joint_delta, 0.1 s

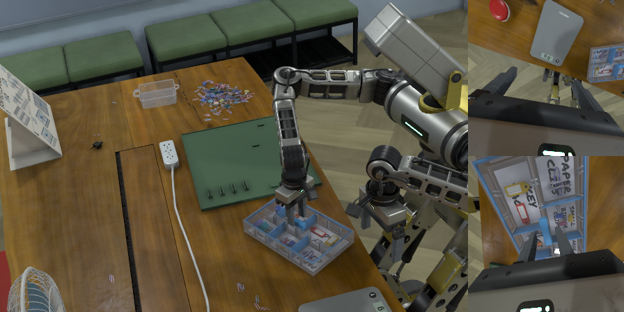R joints 99 27 -108 100 -84 75 -40, 430 -85 79, 0 0 -100, 93 36 0, 36. L joints 125 59 -102 104 112 -103 46, 398 282 280, 0 0 -100, 0 -100 0, 110. Torso joints 318. Base. Camera 979 1120 1238, -25 -78 -57, -92 37 -10

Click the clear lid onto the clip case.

R540516518527536530506500 B500500500
